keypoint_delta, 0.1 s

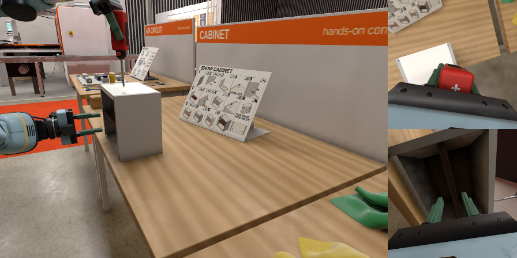R -335 271 831, 89 -1 46, 0 -100 -1, 44. L -214 -14 792, 36 93 -1, -3 0 -100, 42. Base. Camera 1139, 0 33 94, 100 -1 0

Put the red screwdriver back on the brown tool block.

R499500500 L500499500500500510499500490 B500500500
